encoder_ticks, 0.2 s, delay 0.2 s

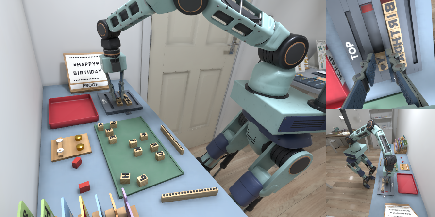R joints -4 64 -48 73 44 65 26, 572 -238 52, -9 -2 -100, -95 -29 9, 23. Torso joints 359. Base. Camera 546 547 427, -21 -85 -48, -98 19 9
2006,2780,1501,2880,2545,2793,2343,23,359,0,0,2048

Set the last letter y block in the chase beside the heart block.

2006,2763,1515,2920,2566,2752,2316,13,359,0,0,2048
